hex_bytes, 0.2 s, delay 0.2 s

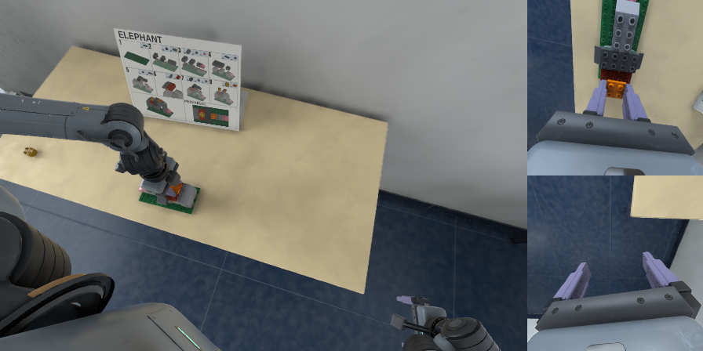R 365 726 -119, 0 100 0, 7 0 100, 94. L -270 705 238, 0 100 0, 28 0 96, 31. Base. Camera 837, 0 93 36, 100 0 0

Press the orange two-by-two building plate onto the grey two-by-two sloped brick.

80080080080080080000091E7FF82B7FF7F67DAFFF800800800
